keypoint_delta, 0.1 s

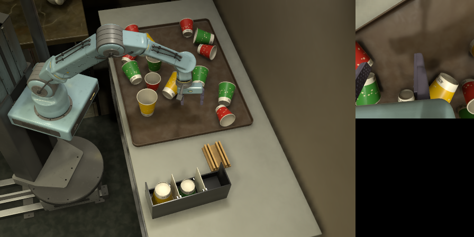R 98 1373 1057, 4 95 -30, -100 4 -2, 72. Base. Camera 2335, 4 82 58, 100 -5 0

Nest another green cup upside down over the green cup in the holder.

R529502535480518548481504563 B500500500
